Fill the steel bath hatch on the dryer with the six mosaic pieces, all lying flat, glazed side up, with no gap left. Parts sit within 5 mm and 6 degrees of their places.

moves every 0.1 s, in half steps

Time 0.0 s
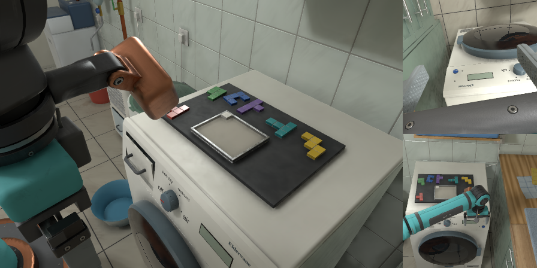C538 R466565290500600500430500571110

R497498500
R498498504
R499500511500496500496
R499502524500492500500
R501506537500486500500
R504510556500482500500
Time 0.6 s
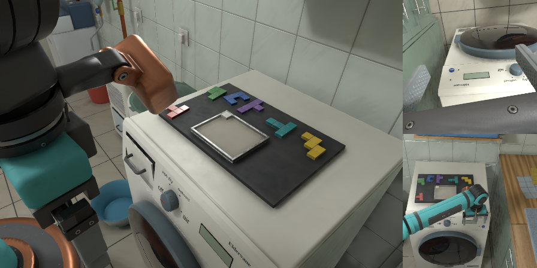C538 R466566293500600500427500568106

R506516572500476500496
R508520591502470499500
R511524604502464499500
R511526617502460499500
R513528625502456499495
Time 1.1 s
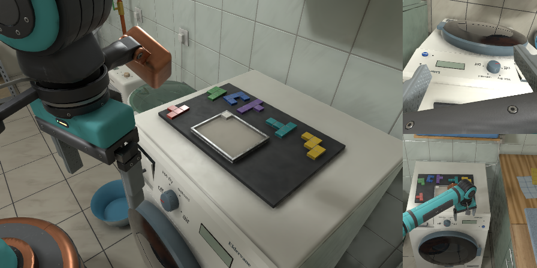C538 R469571314500600500412500548102

R513528628502456499500
R514530630502456499500
R514530630502456499500
R515530631501456502496
R514530630501456502500
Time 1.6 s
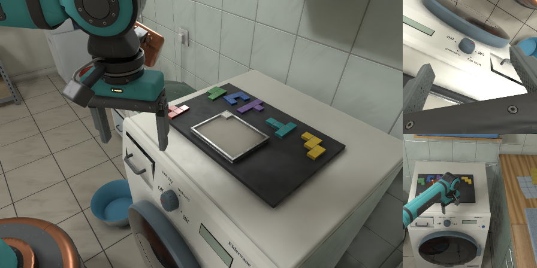C538 R472578344500600499401500514093

R515530631503456500500
R512530631502456499500
R512528631502456499496
R514530630502456499500
R515530631503454500500
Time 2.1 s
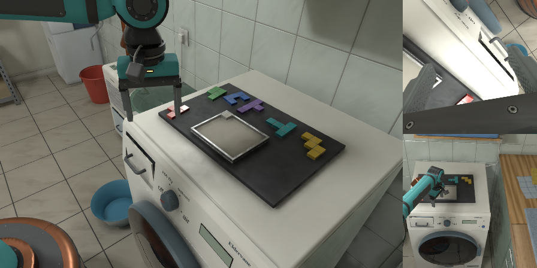C538 R476586375500600499402500479089

R515530631503454500500
R515530631503456500497
R514528627503456500500
R514528624500458500500
R514526614500460500500
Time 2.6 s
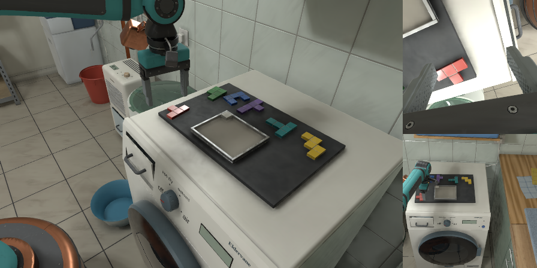C538 R479593404500600499416500446086

R511522601502466499500
R508518583503472500500
R505514567503478500500
R505510547500484500500
R502506532500488500500
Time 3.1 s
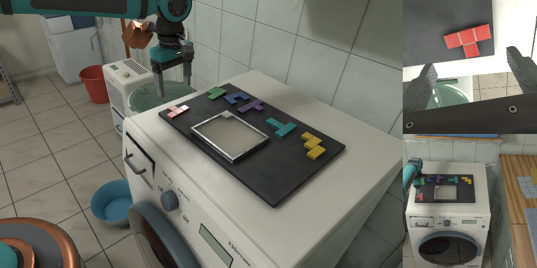C538 R482598423500600500430500429086

R500502516
hold
R498496501
hold
hold
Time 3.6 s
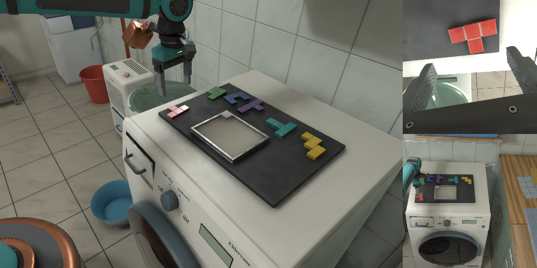C538 R482598426500600500432500427086

hold
hold
hold
R496496498
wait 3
R499498498
R499504493
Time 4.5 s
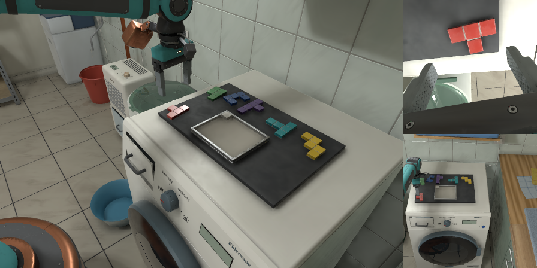C538 R482598425500600500432500427086

R503514485
R505530481
R507544479
R505558483
R503562488
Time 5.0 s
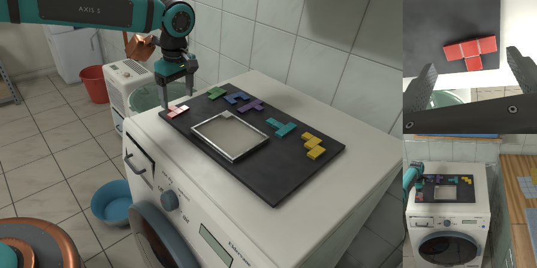C538 R483608421500600500432500427086

R499554493
R498538497
R499520498
R497510500
hold
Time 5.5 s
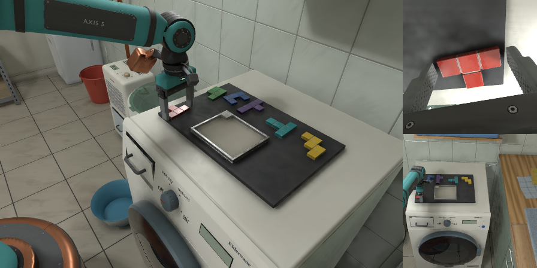C538 R484615421500600500432500427086

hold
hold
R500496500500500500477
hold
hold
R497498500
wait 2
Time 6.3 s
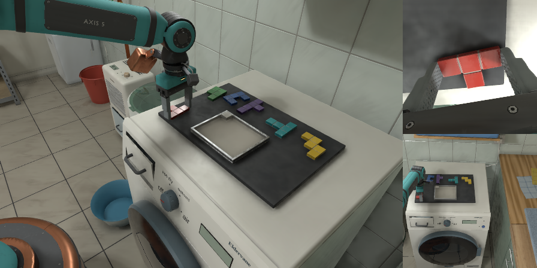C538 R484615421500600500432500427073

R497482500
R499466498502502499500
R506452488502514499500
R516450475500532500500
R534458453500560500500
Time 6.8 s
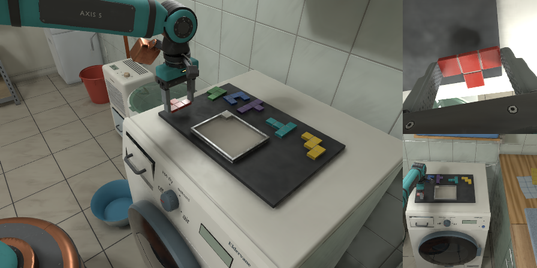C538 R486607418500600500423500436074

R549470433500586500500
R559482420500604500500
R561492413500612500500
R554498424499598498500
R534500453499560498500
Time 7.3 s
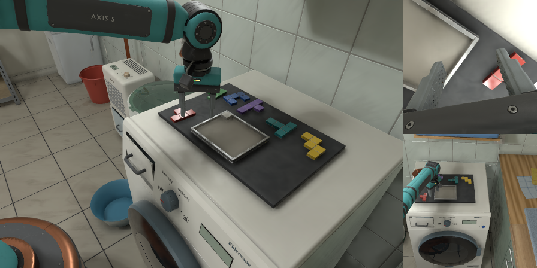C538 R499605401499600500401499510063

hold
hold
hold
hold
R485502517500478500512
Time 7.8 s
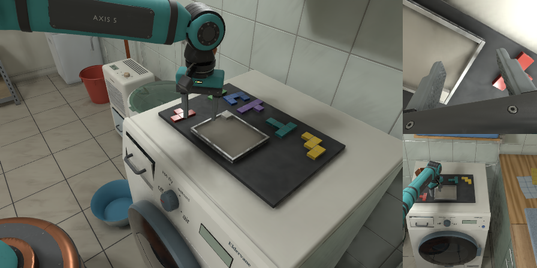C538 R500605400500600500401500514063

R470506536500452500523
R454510557500424500500
R446512566500410500500
R449512564500414500500
R458510554500428500500
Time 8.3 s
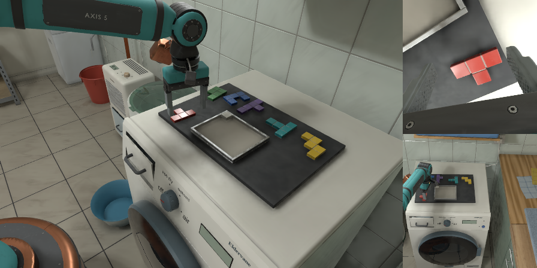C538 R490608413500600500411500455086

R474506531500458500500
R487500513500482500500
hold
hold
hold
R498512501
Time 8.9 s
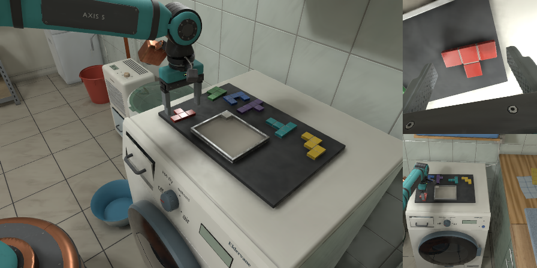C538 R488609415500600499417500444086

R500526503503500500500
R500532503
R498528501
R497518500
R497510500
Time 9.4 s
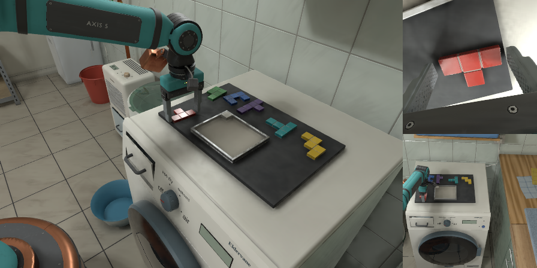C538 R488615416500600501417500444086

hold
hold
R497498500500500500477
hold
hold
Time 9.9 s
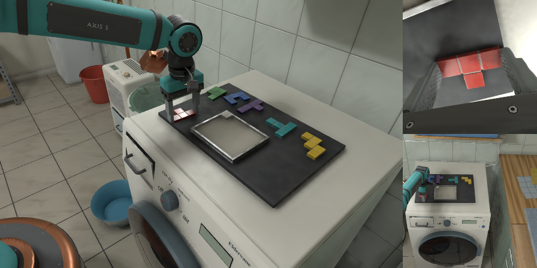C538 R488615416500600501417500444073

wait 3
R498482501
R500466497500502500500
R507452487500516500500
R519450469500538500500
R539458446500570500500
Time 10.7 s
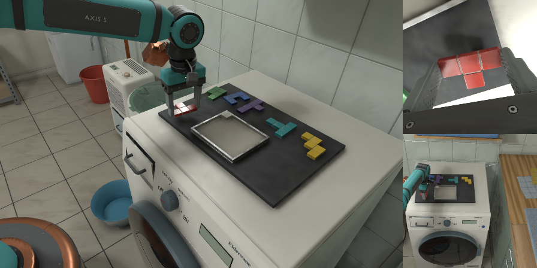C538 R489609414500600501412500452073

R554470426499596498500
R564484413497614500500
R566494409499618498500
R565502408499618498500
R561508413499614498500
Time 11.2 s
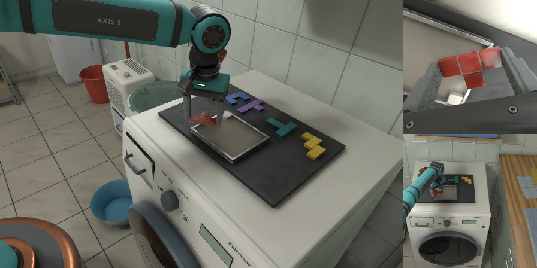C538 R504605395500600501407499536073

R549514430499592498500
R534518450499566498500
R517512473499534498500
hold
R499500498
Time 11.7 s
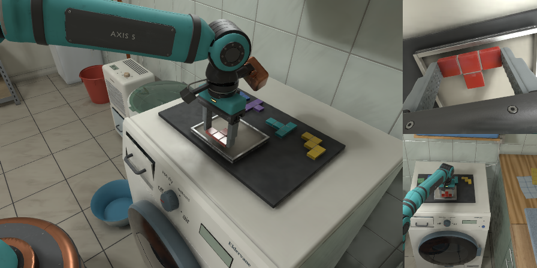C538 R512609384500600500435500576073

hold
hold
R499502498500502500500
R502508496
R502514496
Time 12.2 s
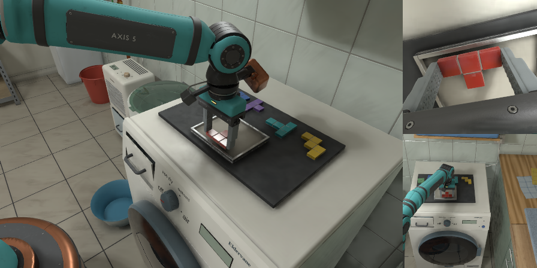C538 R512610384500600500435500576073

R499516498
R497514500
R496510501
hold
R498500501500500500510
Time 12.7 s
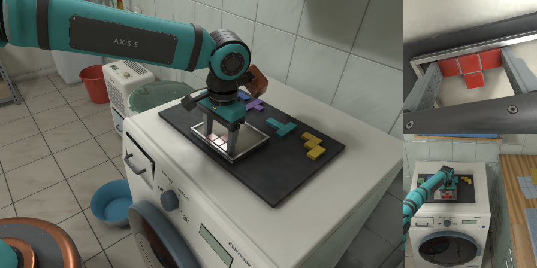C538 R512613384500600500435500576073

hold
hold
R497498500
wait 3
R497484500
R498470501500498497489
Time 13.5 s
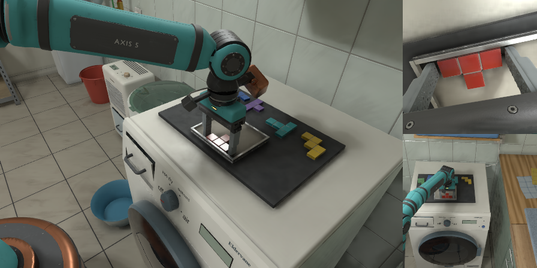C538 R512613384499600500435500576083

R502458512500492497500
R508458529500482500484
R521464558500462500500
R532474582500444500490
R539484604500430500500
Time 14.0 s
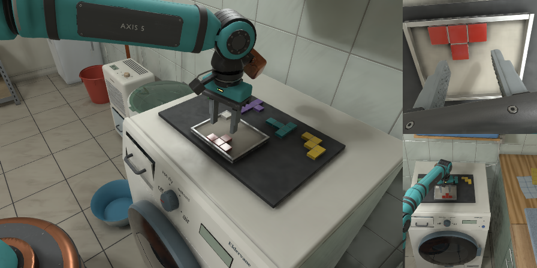C538 R516605393500600500421500561050

R544494613500422500489
R546498619500418500500
R546498619500418500496
R546500619500420500500
R545504618500420500500
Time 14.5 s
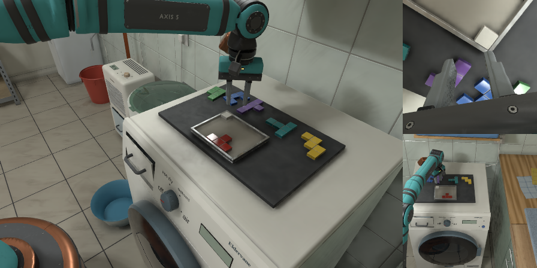C538 R527605420500600499400500500035

R544508613501424502500
R540512601501430502500
R530516576502448499500
R517516550502466499500
R507508525502484499500
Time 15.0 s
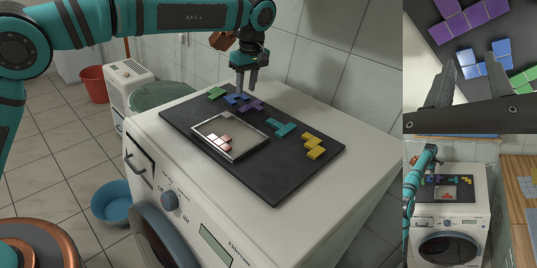C538 R536608441500600500412500452035

R502502509
hold
R497498500500500500500
hold
R497500500
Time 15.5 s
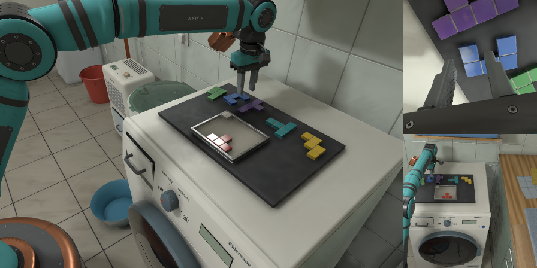C538 R536609442500600500413500450035

R497510500
R499522498
R500528500
R497526500
R497516500
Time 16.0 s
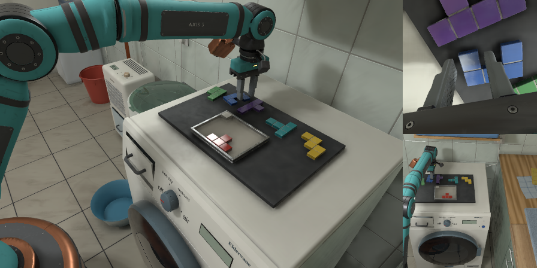C538 R536615442500600500413500450035

R497508500
hold
hold
hold
R497496500500500500477
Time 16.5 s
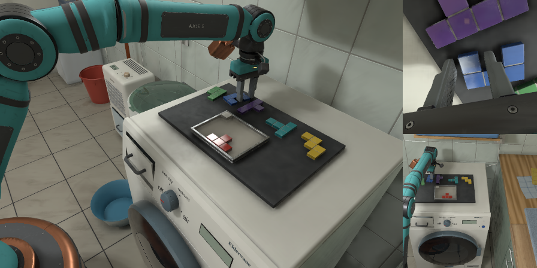C538 R536615442500600500413500450035

hold
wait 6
R496496501
hold
hold
hold
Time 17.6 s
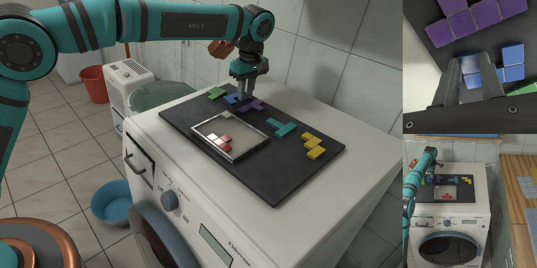C538 R536615442500600500413500450023

R498482501
R496466498
R488452484500498500500
R476448463500496500500
R460456430500492500500
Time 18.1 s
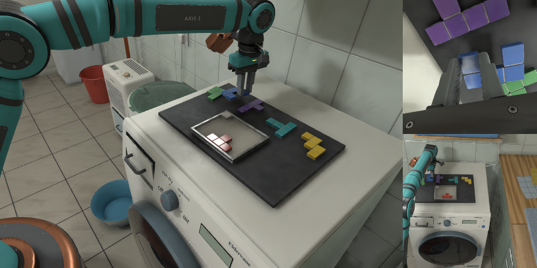C538 R534608438500600500414500448023

R445466406500488500500
R436482387500486500500
R432492386500486500500
R433502384498486501500
R436508390498486501500
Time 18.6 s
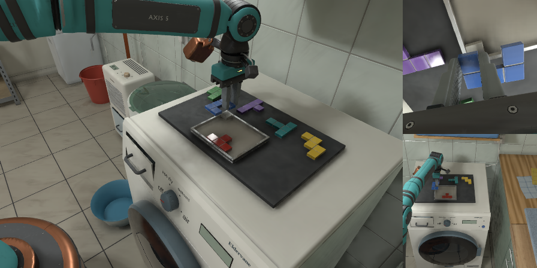C538 R520606412500600501421500439023

R447514412498488501500
R463518437
R479514468
hold
hold
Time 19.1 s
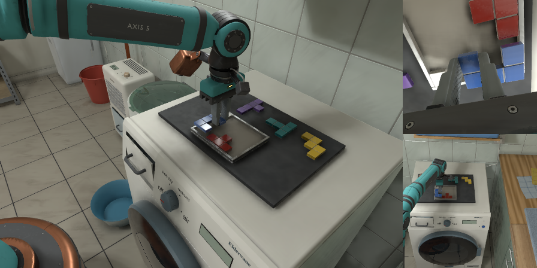C538 R514609401500600500423500436023

R496494501500498500500
hold
R497496500
hold
R499502498
R499508498
